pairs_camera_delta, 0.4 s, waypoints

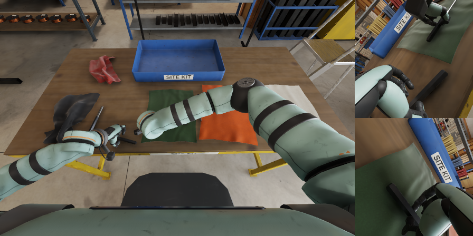R -47 28 631, 23 51 83, 8 -86 51, 6, tips 14 25 91, 15 49 92, 6 38 53. L -239 88 580, 0 52 86, -27 82 -50, 16, tips 14 -20 91, 14 -59 91, 5 -36 63. Base. Head 0 55. Camera 557, 0 -52 -86

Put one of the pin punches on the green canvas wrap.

R: position x=+0 y=+0 z=+0 grip=+8 thumb thumb_x=+0 thumb_y=-4 thumb_z=+0 index index_x=-1 index_y=+8 index_z=-1 middle middle_x=+0 middle_y=+0 middle_z=+5 | L: position x=-2 y=+5 z=+12 grip=-1 thumb thumb_x=+0 thumb_y=+0 thumb_z=+0 index index_x=+0 index_y=+0 index_z=+0 middle middle_x=+0 middle_y=+0 middle_z=+0 | base forward=+0 left=+0 turn_left=+0.0
